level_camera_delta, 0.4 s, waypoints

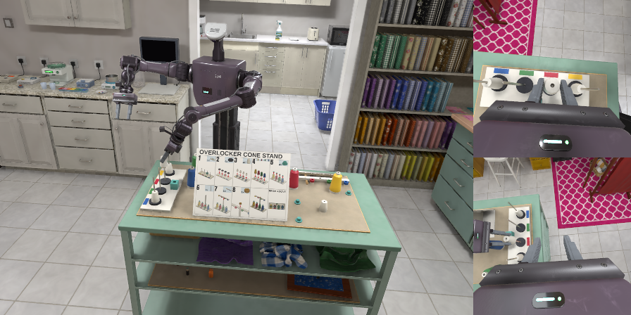R -547 649 1642, -4 82 -57, -100 0 8, 46. L -342 841 1574, -53 85 4, 8 0 100, 33. Base. Camera 1808, 2 46 89, 100 -4 0

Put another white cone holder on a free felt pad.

R500500500 L499570500500500500494 B500500500
